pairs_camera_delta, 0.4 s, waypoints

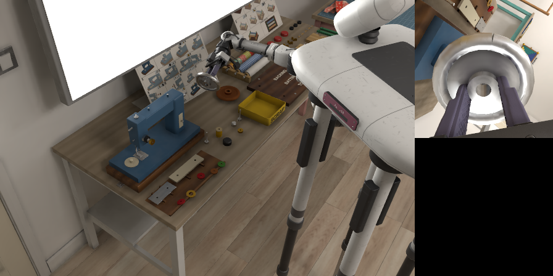R 5 -252 1842, -40 83 -39, 50 -16 -85, 33. Base. Camera 1266, 0 -75 -66

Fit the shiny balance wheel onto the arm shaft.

position x=-15 y=-10 z=-45 rotation rx=-19.3 ry=+8.3 rz=+7.1 grip=-33
